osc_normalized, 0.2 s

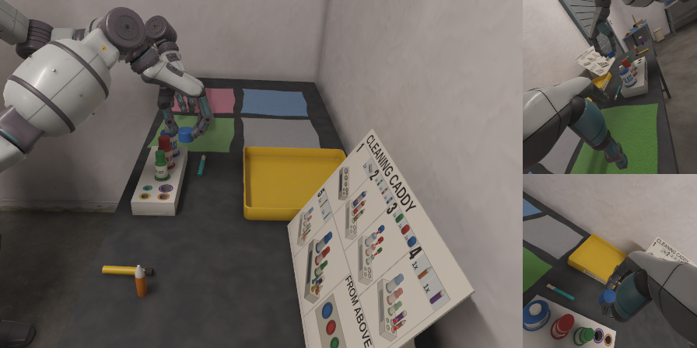R 754 -11 183, 2 1 -100, 100 -2 2, 29, tips 21 31 153, 30 81 154, 6 80 155. L 684 320 97, 14 -22 -97, -48 84 -26, 119, tips 21 14 152, 30 -130 154, 6 -130 154. Base. Camera 881 -876 611, 6 84 -54, 100 -3 6

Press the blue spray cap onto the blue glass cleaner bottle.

[-0.100, 0.192, 0.041, 0.000, 0.000, 0.000, 0.76, 0.003, 0.021, -0.006, 0.004, -0.015, -0.007, -0.004, -0.005, -0.006, 0.000, 0.000, 0.000, 0.000, 0.000, 0.000, -1.00, 0.000, 0.000, 0.000, 0.000, 0.000, 0.000, 0.000, 0.000, 0.000, 0.000, 0.000, 0.000]
